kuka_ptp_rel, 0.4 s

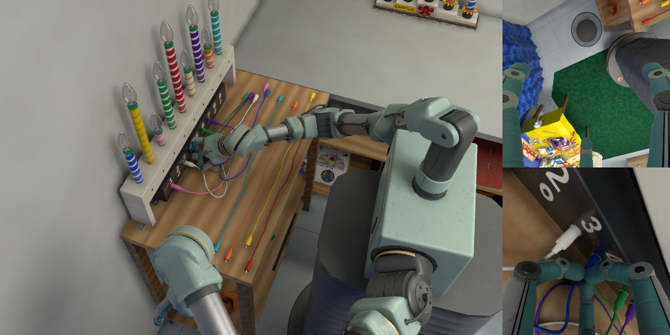R joints 41 30 -45 97 40 -95 143, 647 -245 31, 69 -16 -70, 16 -92 36, 2, tips 0 -10 132, 5 3 129, -9 6 133. L joints 137 58 -112 106 -107 127 -88, 400 332 363, 0 0 -100, 0 -100 0, 142, tips 0 82 147, 71 -41 147, -71 -41 147. Torso joints 328. Base. Camera 192 618 1303, 18 -55 -82, -96 -27 -3

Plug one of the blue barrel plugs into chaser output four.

R: PTP_REL {A1 -0.65, A2 3.15, A3 0.06, A4 7.18, A5 4.87, A6 -2.35, A7 -0.87}
R: GRIP(21.6)
R: SET_thumb({thumb_x 0.0, thumb_y -6.3, thumb_z 0.8})
R: SET_index({index_x 5.9, index_y 3.6, index_z 1.6})
R: SET_middle({middle_x -6.8, middle_y 4.3, middle_z 1.5})
L: PTP_REL {A1 0.41, A2 0.27, A3 0.10, A4 0.52, A5 0.02, A6 0.26, A7 0.17}
SET_base({forward 0.8, left -0.1, turn_left 0.04})
